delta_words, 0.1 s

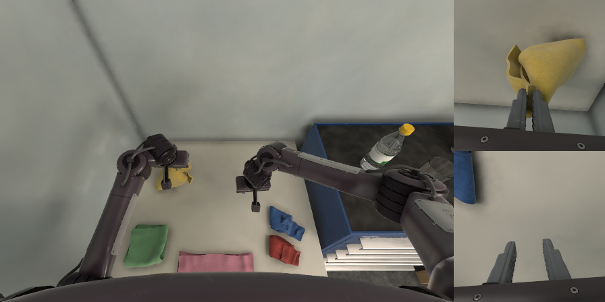R 86 743 345, -1 98 20, -100 0 -8, 34. L -180 657 403, 0 94 34, -100 0 1, 7. Base. Head 0 54. Camera 1641, 0 82 58, 100 0 0

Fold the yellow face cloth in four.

R right 0 L right 15 up 31 near 1 tipaway 2 open 1 B500500500
